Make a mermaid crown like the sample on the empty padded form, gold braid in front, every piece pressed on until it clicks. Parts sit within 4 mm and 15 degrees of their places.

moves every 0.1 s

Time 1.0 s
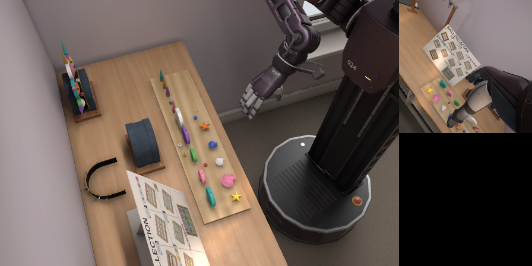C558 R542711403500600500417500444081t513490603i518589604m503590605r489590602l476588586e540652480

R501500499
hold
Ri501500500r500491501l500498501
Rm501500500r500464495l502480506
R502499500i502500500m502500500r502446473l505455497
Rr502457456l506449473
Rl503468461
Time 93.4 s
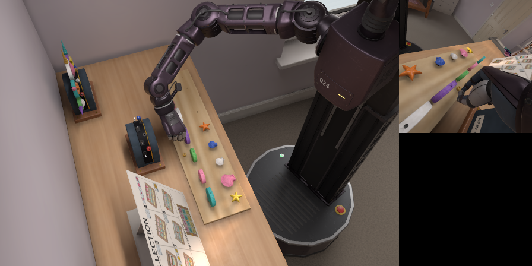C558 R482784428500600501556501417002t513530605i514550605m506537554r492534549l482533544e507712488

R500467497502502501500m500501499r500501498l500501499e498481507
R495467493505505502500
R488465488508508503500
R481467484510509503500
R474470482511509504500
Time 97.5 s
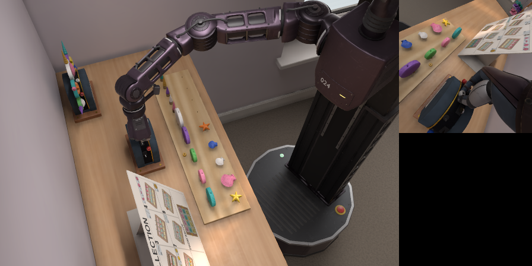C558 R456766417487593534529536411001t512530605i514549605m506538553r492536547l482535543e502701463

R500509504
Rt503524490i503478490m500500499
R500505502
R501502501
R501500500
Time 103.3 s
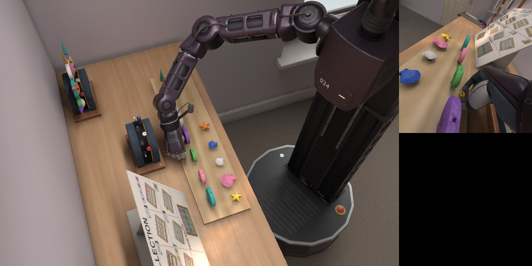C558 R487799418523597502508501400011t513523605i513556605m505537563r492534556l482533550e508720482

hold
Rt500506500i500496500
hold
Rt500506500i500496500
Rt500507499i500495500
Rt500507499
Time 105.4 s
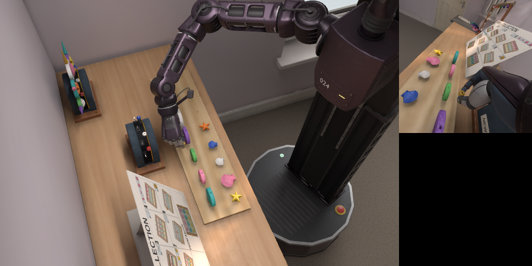C558 R486779419525597497499497400003t513529604i513551606m506537556r492534550l482534546e507710490

R490479504494514495500
R486478506494516494500
R484478507495516494500
R482479508495516494500
R480481508495516494500
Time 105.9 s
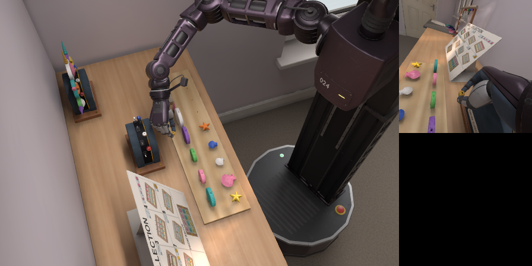C558 R477768422532592479470489405003t512528604i513551605m506537557r492534550l482534546e510706497

R479483509496517495500
R478484511496517495500
R477485512496516495500t502505499i501495499
R475488512497516495500
R474490512497517495500
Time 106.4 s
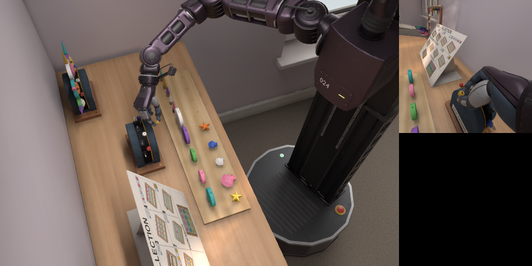C558 R464760427532587463442487420003t514528604i513551606m506537557r492534550l482534546e512705501

R475492512498517495500
R477496512498517496500
R478499511498517496500
R484502508499514497500e499497499
R490504504500511498500
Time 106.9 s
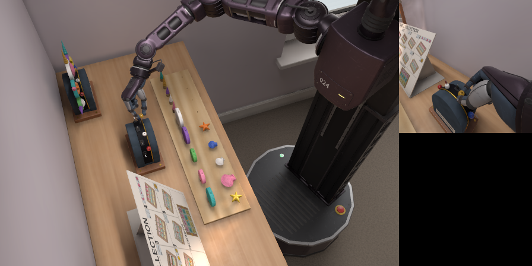C558 R453759432527583452422490439003t514528605i513551606m506537557r492534550l482534546e512704502

R495503501500508499500
R499503499500505499500
hold
hold
hold
R501503499500501501500
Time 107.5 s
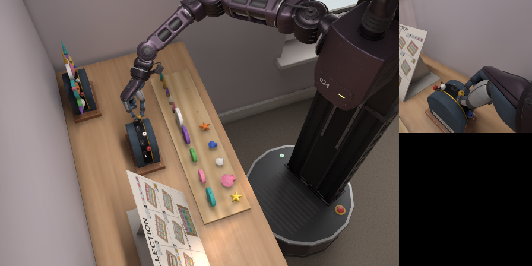C558 R451761433524583450417491445003t514528605i513551606m506537557r492534550l482534546e512704502

R502507499
R502507498501501501500t500505499
R501504498
R501502498500500500500
R502502498
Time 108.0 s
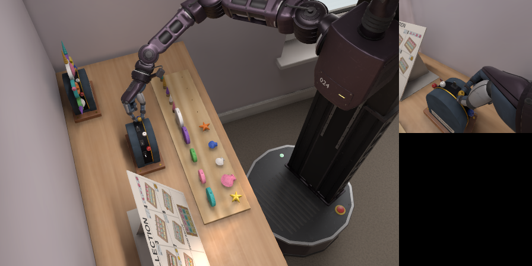C558 R451764432522584450416490447003t513528605i513551606m506537557r492534550l482534546e512705501

hold
R501501499
hold
hold
hold
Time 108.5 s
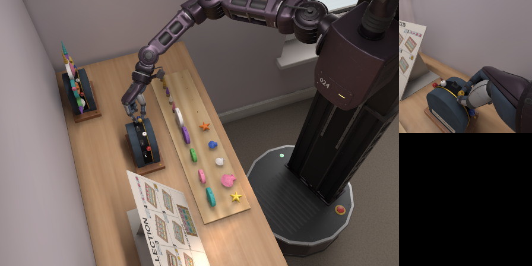C558 R451764432523583450416490446003t513528605i513551606m506537557r492534550l482534546e511705501

R502502498t500509498i501491497
R502504498t500510497i501489496m500500498r499501499l500500499
R502505497t500511497r499501498l500500498
R502507497t501512496i502488496m500500498
R502508496t501514495i502487495m500500498r500501498
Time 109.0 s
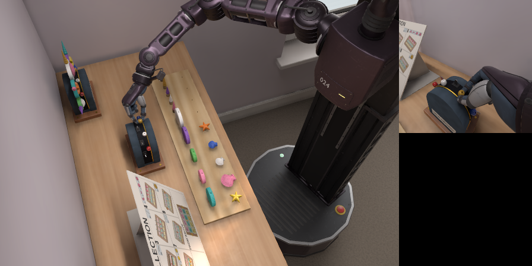C558 R451766431522583449416490447002t513529605i513549605m506537555r491535549l482534544e511706500

R503509496t502516494i503485494l500501499
R503509495t501518493i503483493m500501498
Rt501520493i503481492
R503505496t501522491i503480491
R502502498
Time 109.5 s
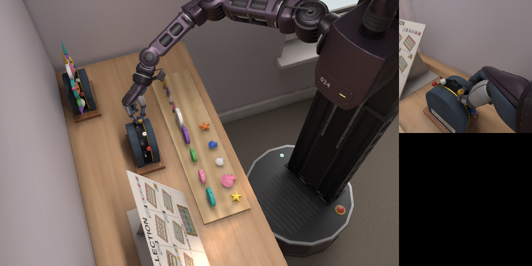C558 R451766432522583449416490447000t512531604i516548605m506538553r492536548l482535543e511707500

R503499497
R503497498t504521491
R503496499
R505495500t505509496i502483492r500500499
hold
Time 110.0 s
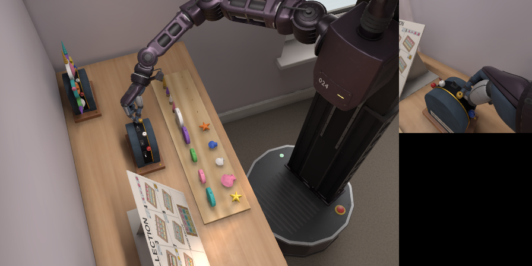C558 R450766431522583450416490447000t511544599i515544604m506538553r492536548l482535543e511706500

hold
hold
Rt504508496
Rt504501499i502490495m500500502r500500501l500500501
Rt503488504i500502500m500499505r500499505l500499502
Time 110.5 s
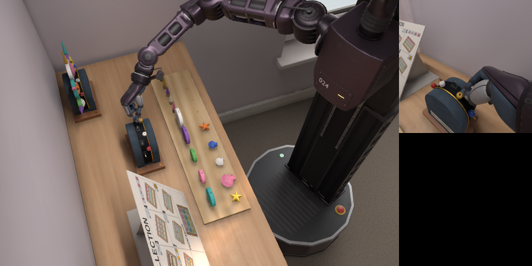C558 R450765431522583449416490447000t510544600i515544604m506538553r492536547l482535543e511706500

Rt502479505i498511501m500497507l501498506
Rt502477505i497513501m499499506r500498507l500499504
Rt504477504i498510501m499500505r500499504
Rt504487501i499504500l500500501
Rt501498500r500500501l500500501
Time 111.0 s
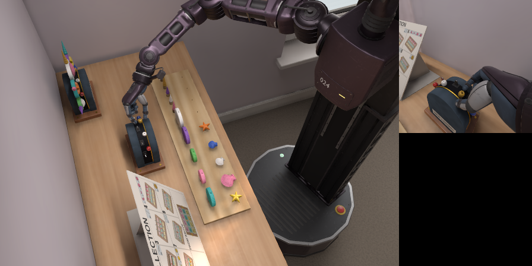C558 R452765431523583450416490446015t514519605i513557605m505536562r492534555l482534548e512706501

R500499500t499503500i500499500m500500501l501499502
R500494501
R501491501t499503500
R502496500
R502503498
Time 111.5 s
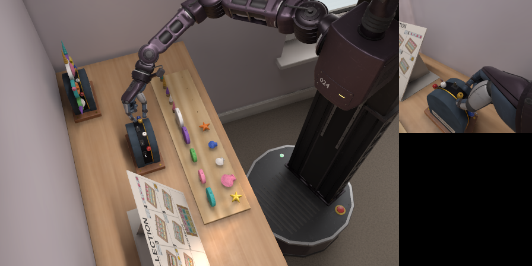C558 R451763432523583450416490446012t513522605i513556605m505536562r492534555l482533550e512705501

R501506497
R501505497
hold
R502500499500500500500
hold
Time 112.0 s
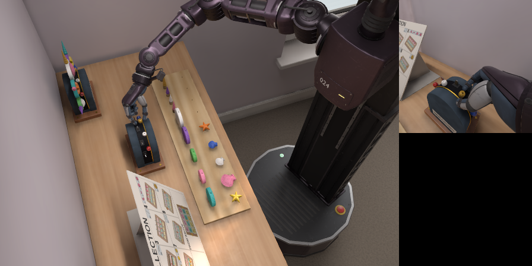C558 R452765431523583450416491446011t513522604i513556605m505536562r492534555l482533550e511706500

R501499500
hold
R501498500
R502497500
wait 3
R501499499t500505500i500496500
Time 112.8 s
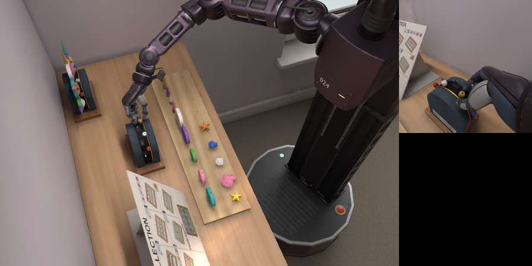C558 R452765431523583450416491446011t513522604i513556605m505536562r492534555l482533550e512706501

hold
Ri500496500
Rt500505500i500496500
Ri500496500
Rt500499500i500495500
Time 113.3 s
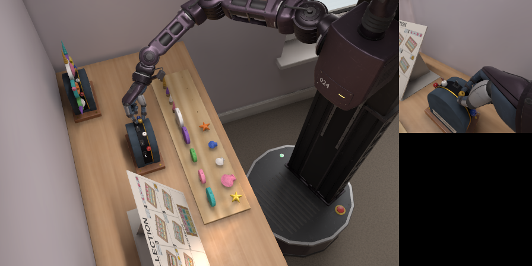C558 R452765431523583450416491446004t513528605i513551605m505536562r492534555l482533550e511706501

Rt501505498i501495498
Rt501514495i502488495m500500498r500500498l500500498
Rt503523491i504482491m500500497
Rt503523490i504481491r500500497
R502501499t503522491m500500497l501500498
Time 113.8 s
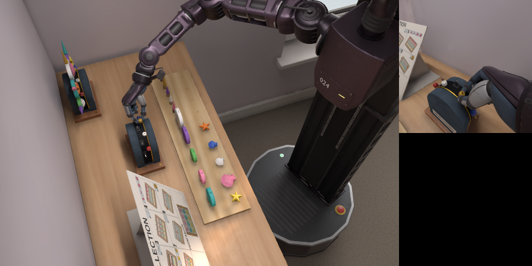C558 R452765431523583450416491446001t512529604i514549605m505537560r492534554l482533548e511706501

R502504498m500500497r500500498
R502507496r500500498l501500498
R503509495m500500497r500500498l500500498
R503510496
Rm500500498r500500498l500500498
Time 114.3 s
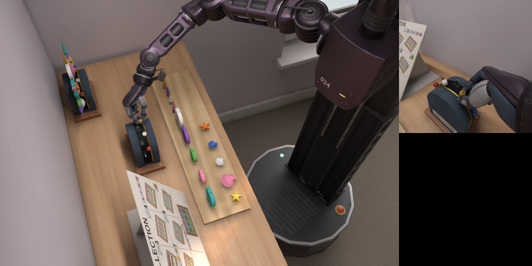C558 R452766431522583449416489447001t513530604i513549604m505537556r492533550l482533545e511707500

R502507497m500500498r500501498l500501498
R501503498
R501499499
R501498500m500501498r500501499l500501499
R501497500
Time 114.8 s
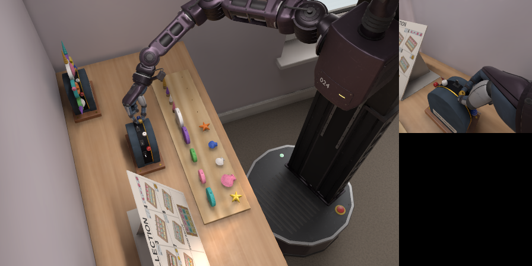C558 R452765431523583450416491446001t513530604i513549604m505537554r492534548l482534543e511706501

R501496500
R501496500
R501496500r499501499
hold
hold
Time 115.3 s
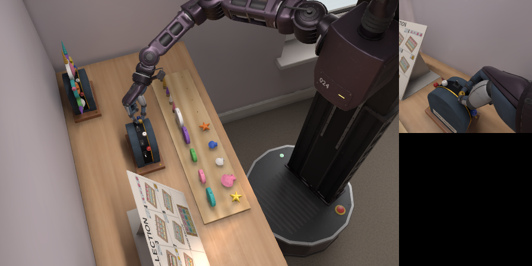C558 R452765431523583450416491446002t512530604i513549605m505538553r491536547l482535543e512706501

Rt502511496i502490496
Rt501500500i500500501r501499500
R500495501t500498500i500502500
R500492502t500496500i499504500
R501490503t500492500i499508500m500500502r500500501l500500501
R500489504m500497504r499499505l500499502
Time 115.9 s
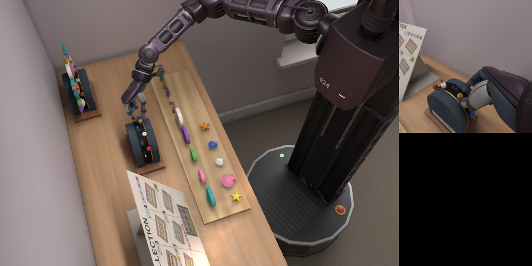C558 R451762432523583450416490446009t512525604i513554605m505538553r492535547l482535543e512705502

R499485505m500500504l500498505
R499484505m500498504l500499503
R500489503m500500506r500500502
R501496501r500500502l500500501
Rm500501503
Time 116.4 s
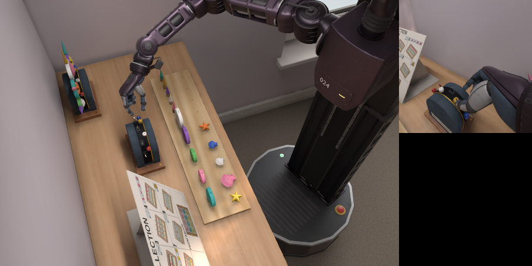C558 R450756434523583450416490446015t512520604i512559605m505535560r491534552l482533547e513702504

Rr500500502
Ri500501500m500501501l501500501
Rt500497501i501505501m500500504l501500501
Rt500488502i500514502m499502518l501500501
Rt500478501i502522501m498520536l500500501
Rt501475498i505522498m499546538r500500501l500500502
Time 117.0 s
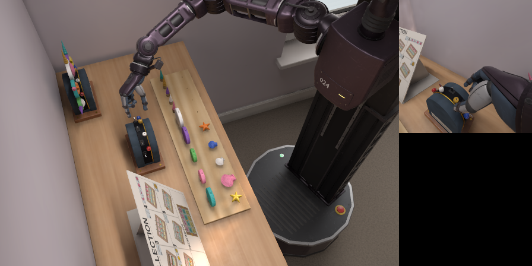C558 R451757434523583450416491446035t512508606i513573607m504539581r492534555l482533549e513703504

Rt501481497i505516497m500546524
Ri505509498m502535507
hold
Ri502501500
Rt500505501i501495501m500493500
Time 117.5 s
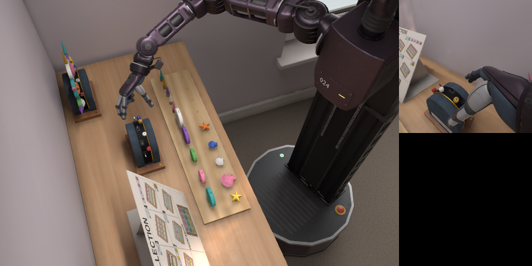C558 R451757434523583450416491446081t513490603i520589604m505589605r492534556l482533550e513703504

R503497501503501500500t500511501i500488501m500488500
R504496502507502500500t500515501i500487501m500488500
R506497503512503500500t500512500i500489500m500488500
R509500503517504500500t500511500i500489500m500488500
R512503504519505500500t500512500i500489500m500488500
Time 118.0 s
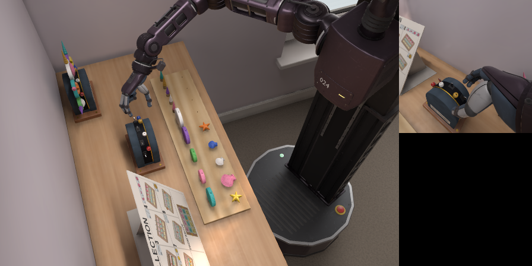C558 R452756436522589460414498449056t513505605i520574606m505573605r492534556l482533550e513698505

R515506505519505501500t500513500i500489500m500488500
R518509507518505502500t500510500m500495500
R521511509519505504500t500503500i500494500m500495500
R526514511519505505500i500499500m500499500
R531517512518504506500t500505499i500496499m500496499r500500499l500500499
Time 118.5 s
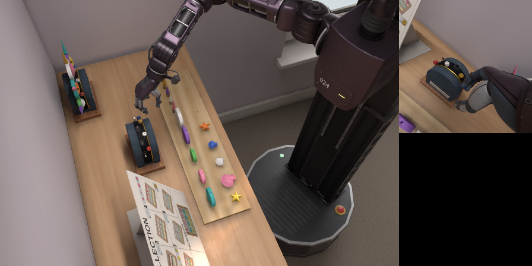C558 R463762441515599494409511459030t513518605i520560606m505560605r492534556l482533550e514696507

R537522515516503509500t500501500i500498500m500499500r500500499l501500500
R540524517514503511500t500509498i500494499m500496499l500500499
R535523515510503511500t500499500i500501500m500501500r500500501l500500501
R527519510506502509500i500501500
R517515506503501506500
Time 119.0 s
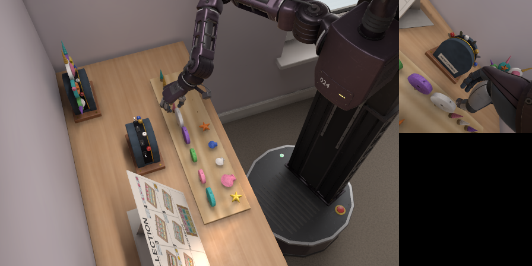C558 R480774450497599516406503466024t513522604i520558605m505558605r492534556l482533550e517699510

R509510503
R504506501500500501500
hold
hold
R500500499
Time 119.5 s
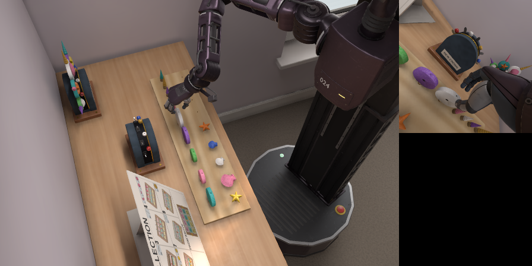C558 R482777451495599516406500467026t513520604i520558605m505559605r492534556l482533551e517700510

hold
hold
R500507500501500500500
R500515501
R500518500
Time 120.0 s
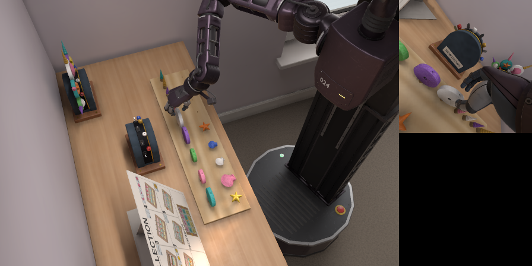C558 R482781451495598517406501467026t513520604i520558605m505559605r492534556l482533551e516701509

R500517499500500501500e494503491
R501514499
R501510499
R501507500
hold
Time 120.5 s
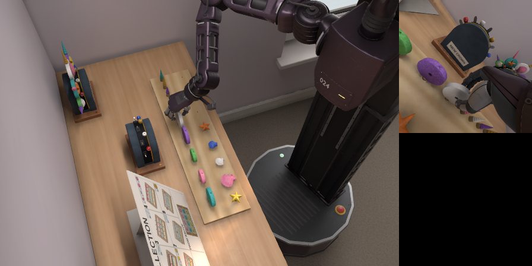C558 R482787451494598517406500467026t513520604i520558605m505559605r492534556l482533551e514703506

R501501500
hold
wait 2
Rt500504500i500495500m500496500
hold
Rt500504500i500495500m500496500
